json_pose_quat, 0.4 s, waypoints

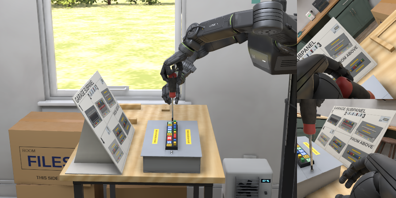R 511 10 114, -3 59 -81, 94 28 17, 18, tips 13 24 104, 20 54 105, 5 55 105, -8 34 56, -18 33 50. L 542 147 246, -1 0 -100, -97 23 1, 26, tips 12 -20 104, 21 -58 106, 5 -58 105, -8 -36 47, -18 -35 43. Base. Camera 861 1698 619, -14 -95 -27, -99 15 -1
{"right": {"position": [0.511, 0.010, 0.114], "rotation": [0.191, -0.548, -0.777, -0.246], "gripper": 0.018, "thumb": [0.013, 0.024, 0.104], "index": [0.020, 0.054, 0.105], "middle": [0.005, 0.055, 0.105], "ring": [-0.008, 0.034, 0.056], "little": [-0.018, 0.033, 0.050]}, "left": {"position": [0.542, 0.147, 0.246], "rotation": [0.005, 0.619, -0.785, -0.002], "gripper": 0.026, "thumb": [0.012, -0.020, 0.104], "index": [0.021, -0.058, 0.106], "middle": [0.005, -0.058, 0.105], "ring": [-0.008, -0.036, 0.047], "little": [-0.018, -0.035, 0.043]}, "base": [0.000, 0.000, 0.000]}

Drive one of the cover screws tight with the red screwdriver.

{"right": {"position": [0.511, 0.009, 0.114]}, "left": {"position": [0.538, 0.146, 0.243], "rotation": [-0.001, 0.822, -0.569, -0.001], "gripper": 0.011, "thumb": [0.014, -0.040, 0.098], "index": [0.019, -0.049, 0.103], "middle": [0.005, -0.047, 0.101], "ring": [-0.009, -0.036, 0.047], "little": [-0.017, -0.034, 0.043]}}
